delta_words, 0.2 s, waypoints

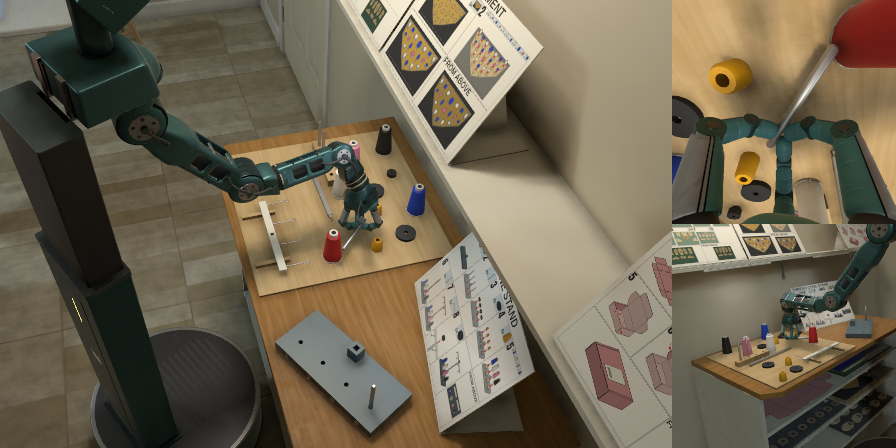R 115 1409 1281, 0 100 0, -87 0 50, 7, tips 0 -17 137, 8 4 137, -8 5 136. Base. Camera 1440, 3 74 67, 100 -4 0

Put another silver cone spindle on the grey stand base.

R right 1 up 19 away 1 tipaway 0 close 7t500504498i495497496m504498497 B500500500
